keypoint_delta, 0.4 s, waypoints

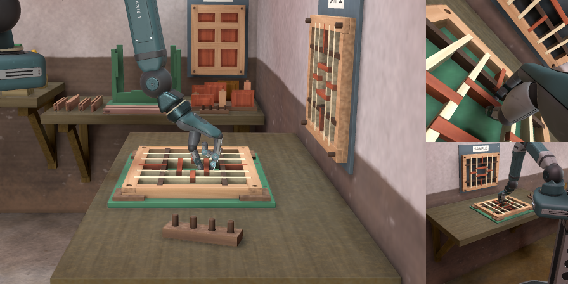R -12 383 1392, 3 100 -8, 100 -3 -7, 1, tips 15 35 123, 16 56 126, 6 45 62. Base. Camera 413, 0 22 97, 100 -1 0

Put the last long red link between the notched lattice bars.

R500499502492499499507499498t500494500i499505500m500500500 B500500500
